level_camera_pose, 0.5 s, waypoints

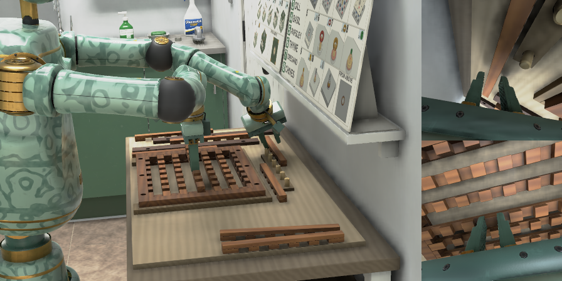R -70 546 1669, 1 100 4, -12 -4 99, 20. L 140 563 1899, 23 82 53, -93 34 -11, 27. Base. Camera 606, -2 28 96, 100 5 0
R482636667501600504488496599020 L535641725523582553407534489027 B500500500

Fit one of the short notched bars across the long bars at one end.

R483639667502600502488499599000 L535643725523582553407534489027
